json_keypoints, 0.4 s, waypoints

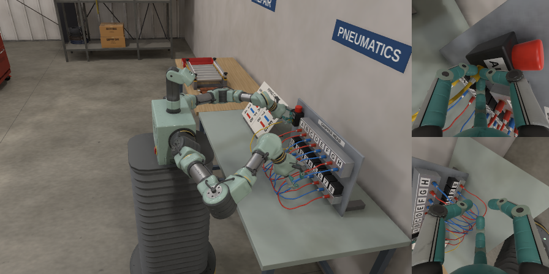R 448 -432 328, 61 0 -79, -79 0 -61, 32, tips 0 -24 146, 21 12 147, -20 12 147. L 731 166 259, 81 1 -59, 59 0 81, 7, tips 0 6 140, 13 -6 143, -12 -6 143. Base. Camera -150 -1290 1112, 21 83 -52, 97 -23 4
{"right": {"points": [374.6, -432.3, 423.0, 468.7, -432.0, 344.3, 427.9, -431.9, 312.5], "thumb": [0.0, -23.9, 146.4], "index": [20.8, 12.2, 146.8], "middle": [-20.5, 11.7, 146.6]}, "left": {"points": [634.5, 165.6, 329.6, 739.2, 166.4, 269.4, 723.2, 166.5, 247.7], "thumb": [0.0, 6.4, 140.5], "index": [12.7, -6.4, 143.3], "middle": [-12.3, -6.3, 143.0]}, "base": [0.0, 0.0, 0.000]}

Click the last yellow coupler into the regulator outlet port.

{"right": {"points": [377.4, -432.4, 422.1, 471.2, -432.0, 343.0, 430.6, -432.0, 311.6], "thumb": [0.0, -24.3, 147.1], "index": [20.6, 12.0, 146.7], "middle": [-20.3, 11.6, 146.6]}, "left": {"points": [637.4, 166.2, 326.9, 740.3, 167.2, 264.4, 728.5, 167.1, 248.2], "thumb": [0.0, 1.9, 137.5], "index": [-7.4, 4.0, 130.4], "middle": [7.6, 4.7, 131.1]}, "base": [0.2, 0.0, 0.000]}
